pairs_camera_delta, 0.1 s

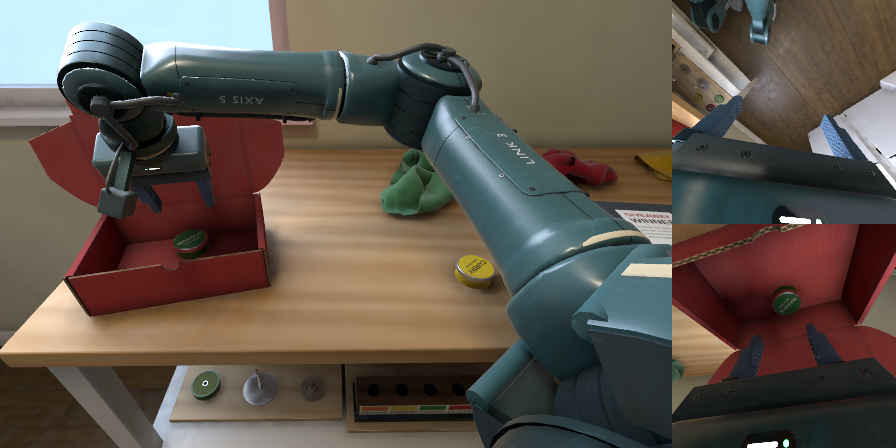R -217 -34 468, -11 45 88, -98 12 -18, 61. L -397 170 32, 0 81 58, -80 35 -49, 110. Base. Head -37 36. Camera 349, 0 -81 -58

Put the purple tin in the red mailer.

R: position x=+43 y=-20 z=-5 rotation rx=+0.0 ry=+3.1 rz=+1.8 grip=+13 | L: position x=+0 y=+0 z=+0
